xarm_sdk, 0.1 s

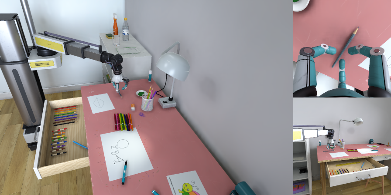R 545 -533 769, 8 3 -100, -99 -6 -8, 33, tips 0 -25 133, 21 12 133, -21 12 133. Camera 283 -1694 1510, 32 76 -56, 94 -35 6
arm.set_servo_cartesian([544.6, -532.9, 768.9, -175.4, 1.4, -86.4])
arm.set_gripper_position(198)
arm.move_thumb(0.0, -24.6, 132.7)
arm.move_index(21.0, 12.2, 132.9)
arm.move_middle(-21.4, 12.3, 132.6)

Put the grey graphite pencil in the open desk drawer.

arm.set_servo_cartesian([536.3, -517.0, 768.8, -179.6, -0.1, -84.0])
arm.set_gripper_position(199)
arm.move_thumb(0.0, -24.7, 132.8)
arm.move_index(21.2, 12.1, 132.8)
arm.move_middle(-20.7, 11.8, 132.5)
